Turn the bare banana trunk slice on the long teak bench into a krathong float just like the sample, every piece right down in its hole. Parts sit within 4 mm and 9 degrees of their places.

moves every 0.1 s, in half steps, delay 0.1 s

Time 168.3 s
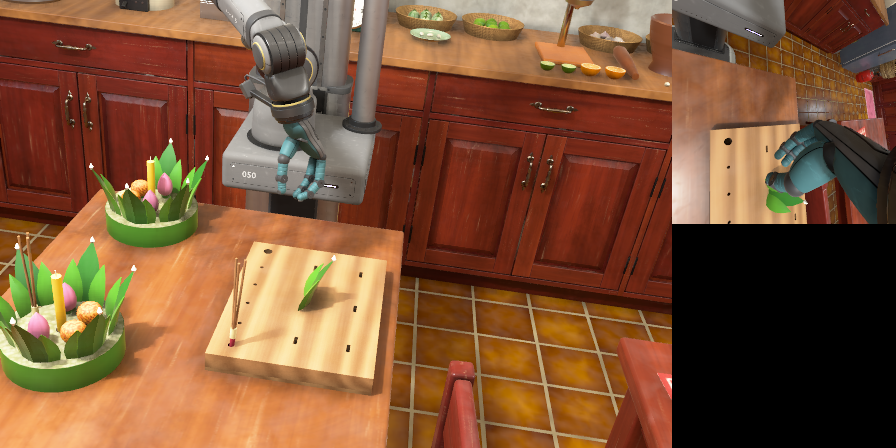C531 R495638493472587459585542532018t512524604i518554605m503555605e452571568

R574526410471536492500
R562530423470536494500
R548532436470536494500
R530532456472532495500
R516530471476526498500
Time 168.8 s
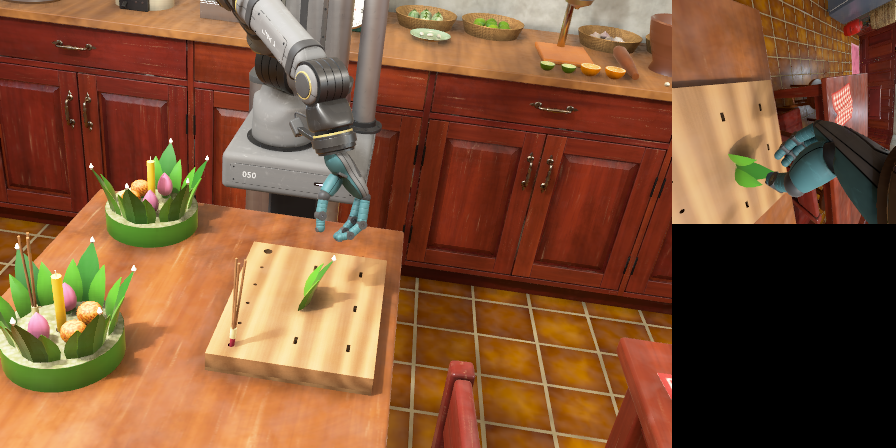C531 R508643477465580452591541503018t512524604i518554605m503555605e462572560

R504522485484516500500
hold
hold
R498500499
hold
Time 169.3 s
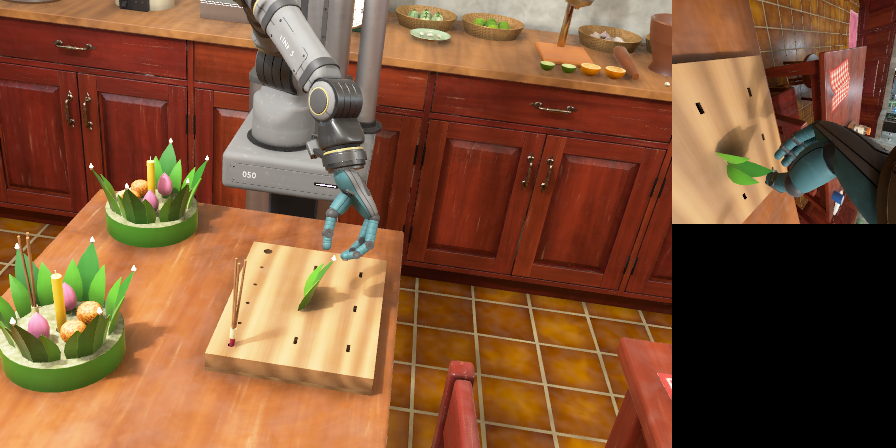C531 R510647473460575448591540487018t512524604i518554605m503555605e468569560

hold
hold
hold
R499498502
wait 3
R491518496
R482536489
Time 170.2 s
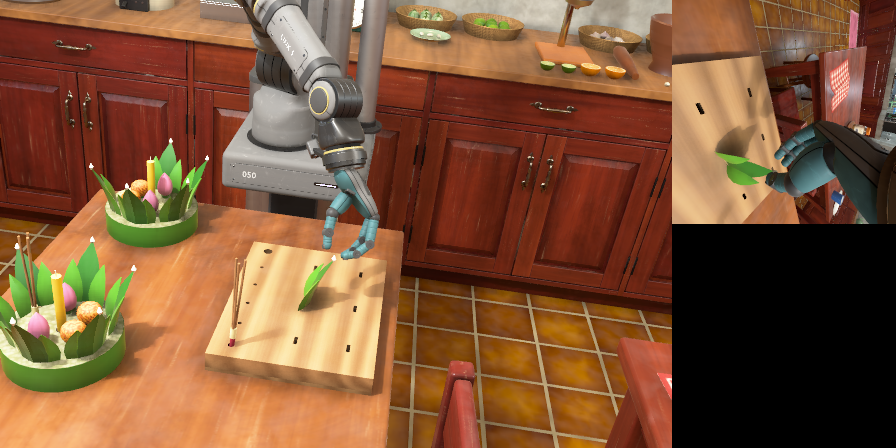C531 R510647473460575448591540487018t512524604i518554605m503555605e468569560

R479546486
R478544488
R482536491
R485526494
R491516496
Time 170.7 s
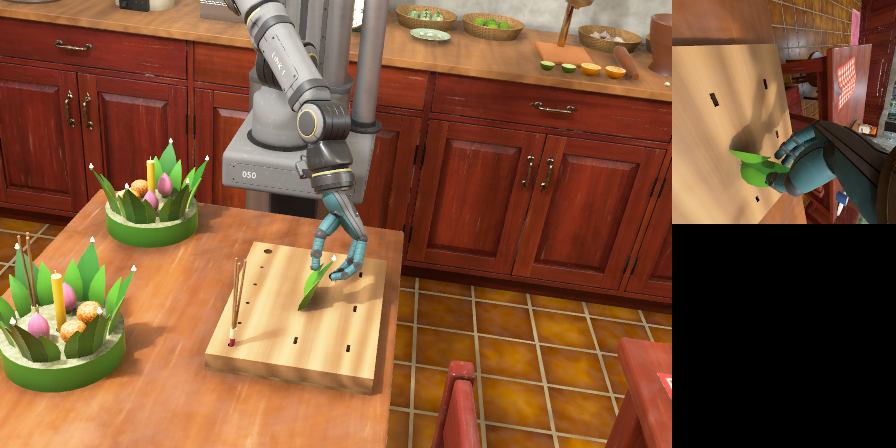C531 R506656471460575448591540487018t512524604i518554605m503555605e466573556

hold
hold
Rt500503500i500497500m500497500
Rt500505500i500495500m500495500
Ri500495500m500495500
Rt500505500i500495500m500494500
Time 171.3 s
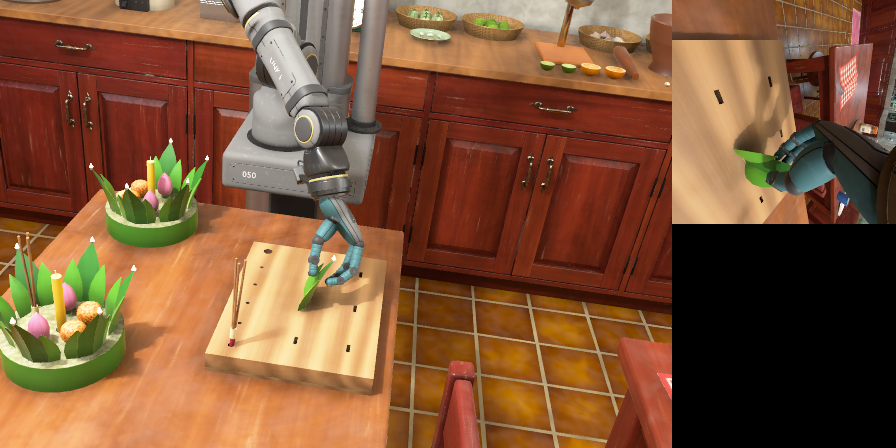C531 R506657471460575448591540487012t512527604i518551605m503551606e466574556

Rt500504500i500495500m500494500
Rt500504500i500495500m500494500
Rt500504500i500494500m500495500
Rt500501500i500497500m500499500
R498498499t501503499i500498499m500499499
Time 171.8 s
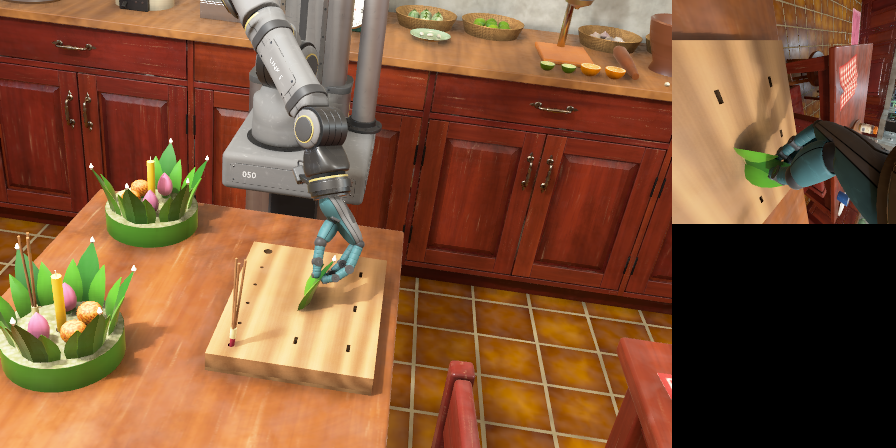C531 R506657471460575448591540487002t512531605i518545606m503545606e466573556

R498492499i500499499
R498482499i500501499
R498474499i500501499
R500468500
R500464500
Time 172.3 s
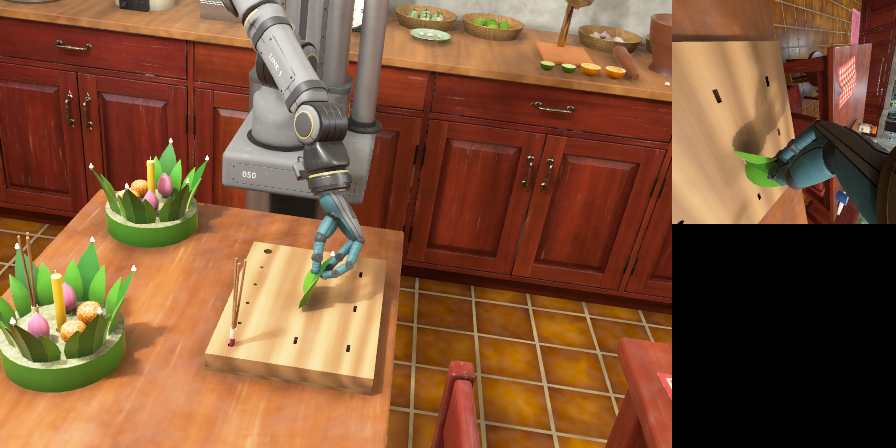C531 R506655470460575448591540487001t513530605i518543606m503544605e466573557

R500464500
R498474499
hold
R498494499
hold
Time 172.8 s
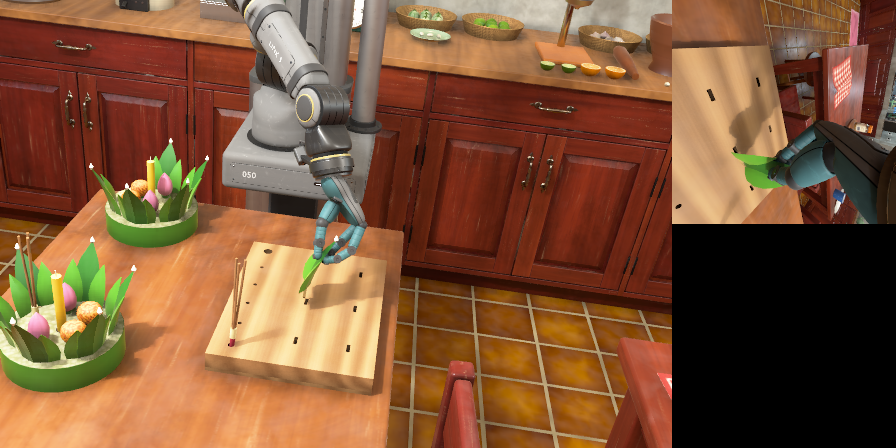C531 R506649470460575448591540487001t513530605i518543606m503544605e465571559

hold
R498476501500514500500
R495450503500528500500
R492424506500546500500
R487414511501560498500
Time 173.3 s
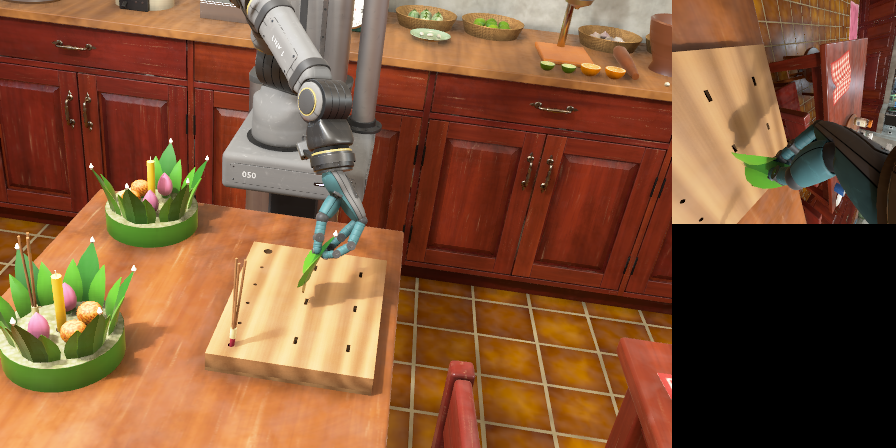C531 R505645471456575450590540481001t512530605i518543606m503544605e467569560

R477412517501568498500
R470414521499572498500
R459418529498572499500
R452424533498572499500
R444432539500572500500
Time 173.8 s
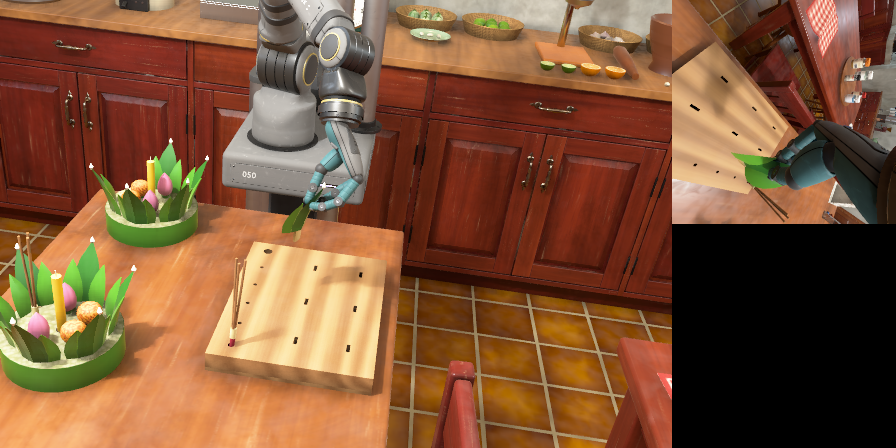C531 R500627475439576476571539441001t512530605i518543606m503544605e477561569

R439438544501572498500
R431444548500572500500
R426450553500572500500
R421456556500572500500
R416462559500572500500
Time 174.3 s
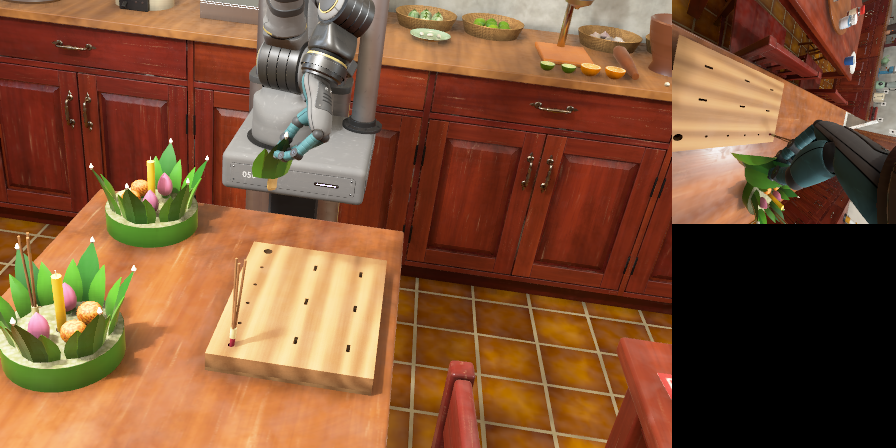C531 R486614486436576510532538413001t512530605i518543606m503544605e481557577

R411470561500572500500
R408476565500572500500
R408482567500572500500
R405486568500572500500
R404492568500572500500
